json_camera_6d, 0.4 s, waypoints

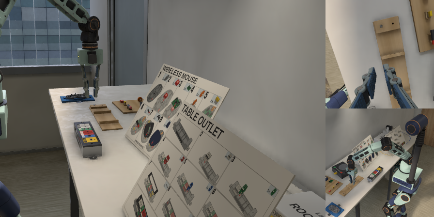R -298 -67 1651, -2 96 27, 93 -8 36, 21. Base. Camera 502, 3 -96 -27
{"arm": {"position": [-0.298, -0.067, 1.651], "rotation": [-0.367, -0.258, 0.894, 0.930, -0.084, 0.357], "gripper": 0.021}, "base": [0.000, 0.000, 0.000]}

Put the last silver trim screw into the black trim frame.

{"arm": {"position": [-0.302, -0.096, 1.759], "rotation": [-0.698, -0.211, 0.685, 0.716, -0.181, 0.674], "gripper": 0.021}, "base": [0.000, 0.000, 0.000]}
